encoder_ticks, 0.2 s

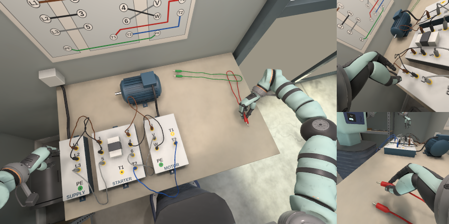R joints 82 64 -104 48 -67 127 57, 450 -372 64, -66 9 -74, 14 99 0, 1, tips 13 29 104, 14 49 106, 6 38 52. L joints 25 110 -22 106 133 -51 -6, 460 418 178, 0 0 -100, -88 48 0, 10, tips 13 -23 104, 13 -55 106, 6 -37 62. Torso joints 231. Base. Camera 331 86 781, 30 -14 -94, -27 -96 6
2985,2774,861,2596,1290,3488,2700,1,13,29,104,14,49,106,6,38,52,2335,3303,1797,3255,3564,1463,1980,10,13,-23,104,13,-55,106,6,-37,62,231,0,0,2048

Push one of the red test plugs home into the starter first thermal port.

3056,2858,894,2756,1298,3409,2795,0,16,48,97,17,30,98,6,38,53,2335,3303,1797,3255,3564,1464,1979,10,13,-23,104,13,-55,105,6,-37,62,231,0,0,2048
